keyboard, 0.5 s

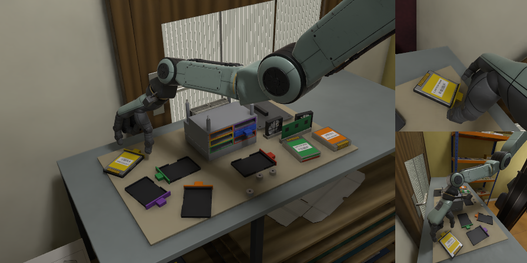R -220 606 913, -10 98 -16, -87 0 50, 55, tips 19 6 148, 19 107 150, 8 52 90, -14 48 80. Base. Camera 654, -3 53 85, 100 6 0

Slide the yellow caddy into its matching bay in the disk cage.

> a3 f24 w2 q1
